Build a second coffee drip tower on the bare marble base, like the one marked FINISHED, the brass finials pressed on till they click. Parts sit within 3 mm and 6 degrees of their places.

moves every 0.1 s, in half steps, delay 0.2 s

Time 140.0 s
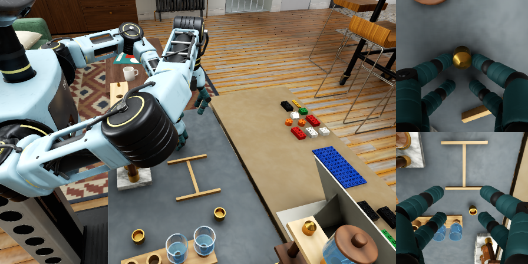C541 R495604394500600500596500527041t519472631i519528631m481528631r481472631e478561321 L480676430500600500596500473019t518518631i519482632m481487632r481515631e436587483

Li500501499m500506500r500495500
Lt500501501m500506500r500495500
Lr500495500
Lr500495500
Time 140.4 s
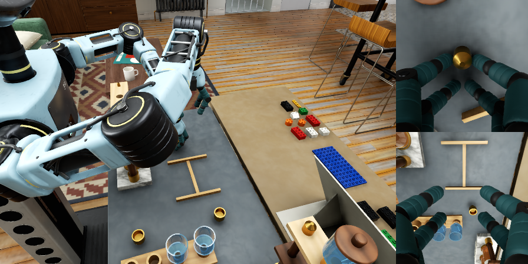C541 R495604394500600500596500527041t519472631i519528631m481528631r481472631e478561321 L480676430500600500596500473020t518519631i519482631m481494632r481509631e436587483

Lt500494498i500510496m500510495r500491496
Lt500482492i500527487m500526484r500476485
Lt500473485i500539474m500538469r500464471
Lt500471484i500541471m500539465r500462467
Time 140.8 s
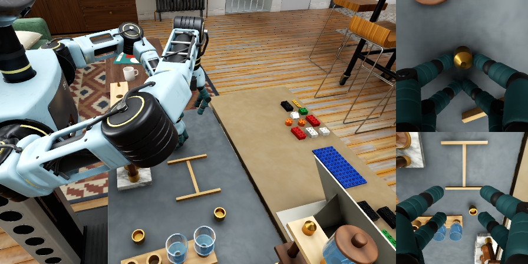C541 R496604394500600500596500527041t519472631i519528631m481528631r481472631e478561321 L480676430500600500596500473015t518517630i519485630m481496631r481506630e436587483

hold
Li500541470r500463468
Lt500473486m500539466
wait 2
R503506475 L499462498500496500500e495474504
R511516451 L499424498500492500500
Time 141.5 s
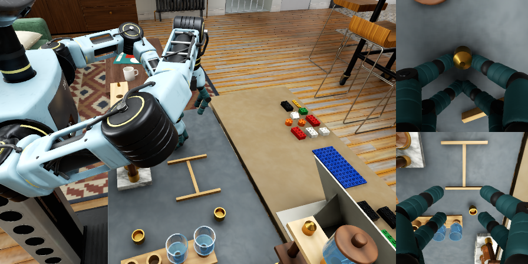C541 R496604394500600500596500527041t519472631i519528631m481528631r481472631e478561321 L480676430500600500596500473014t518516629i519485630m481496631r481505630e436587483

R516534429 L496388495500486500500
R517548424 L491374489501480502500
R517564427 L489368483501478502500
R514572436 L487366480501476502500
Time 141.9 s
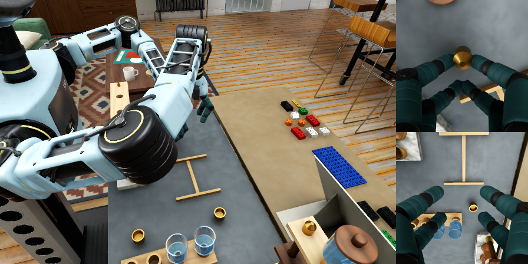C541 R499610383500600501596500527041t519472631i519529631m481529631r481472631e478564311 L479657429501600500598499482014t518516629i519485630m481496631r481505630e434579485

R509572453e498528458 L481368472501476502500
R505562471 L476370465501476502500
R501540484497500500500 L470374458500476503500
L464378450500476503500e498440471
